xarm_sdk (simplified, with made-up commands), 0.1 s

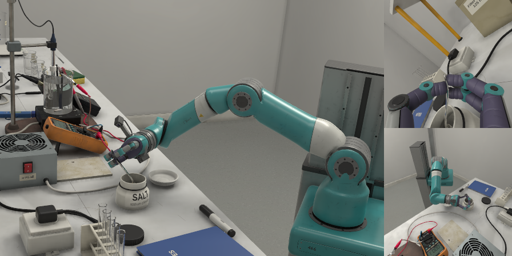R 283 -536 1008, 98 -17 0, -13 -71 -69, 0, tips 0 -6 106, 10 3 108, -10 3 108. Camera 1486 40 1592, -89 -28 -35, -33 94 9
arm.set_servo_cartesian([282.7, -536.3, 1007.9, -90.3, -46.1, -99.8])
arm.set_gripper_position(0)
arm.move_thumb(0.0, -6.4, 106.4)
arm.move_index(9.7, 3.4, 108.2)
arm.move_middle(-9.7, 3.3, 108.1)

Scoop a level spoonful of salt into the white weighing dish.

arm.set_servo_cartesian([279.6, -533.9, 1022.1, -91.5, -53.1, -101.1])
arm.move_thumb(0.0, 7.4, 95.2)
arm.move_index(9.7, -9.0, 99.4)
arm.move_middle(-9.7, -8.9, 99.8)
